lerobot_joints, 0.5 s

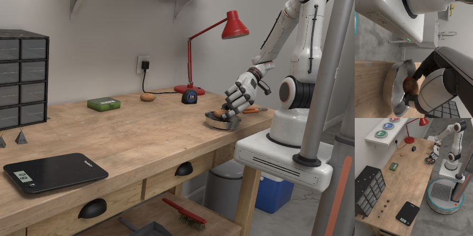R joints 39 1 142 -110 -98 -2, 343 6 57, 53 48 -70, -68 73 -1, 18, tips 22 38 176, 22 92 178, 9 64 89, -14 61 79, -31 59 72. Torso joints 502. Camera -405 1377 473, 55 -78 -28, -79 -60 12
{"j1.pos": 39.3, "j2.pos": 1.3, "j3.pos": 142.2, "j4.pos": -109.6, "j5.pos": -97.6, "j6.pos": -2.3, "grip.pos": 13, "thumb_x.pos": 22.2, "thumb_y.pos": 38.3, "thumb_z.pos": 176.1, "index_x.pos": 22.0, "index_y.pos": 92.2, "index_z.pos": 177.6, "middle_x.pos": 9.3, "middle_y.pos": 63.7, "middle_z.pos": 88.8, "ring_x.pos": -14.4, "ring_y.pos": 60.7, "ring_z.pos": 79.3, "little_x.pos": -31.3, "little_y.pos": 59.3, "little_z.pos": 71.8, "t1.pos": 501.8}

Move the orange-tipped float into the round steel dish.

{"j1.pos": 39.2, "j2.pos": 3.1, "j3.pos": 142.7, "j4.pos": -110.3, "j5.pos": -95.1, "j6.pos": -4.8, "grip.pos": 2, "thumb_x.pos": 22.4, "thumb_y.pos": 47.3, "thumb_z.pos": 174.1, "index_x.pos": 23.0, "index_y.pos": 84.1, "index_z.pos": 175.6, "middle_x.pos": 9.3, "middle_y.pos": 63.8, "middle_z.pos": 88.7, "ring_x.pos": -14.9, "ring_y.pos": 60.4, "ring_z.pos": 79.6, "little_x.pos": -30.6, "little_y.pos": 59.2, "little_z.pos": 71.9, "t1.pos": 501.8}
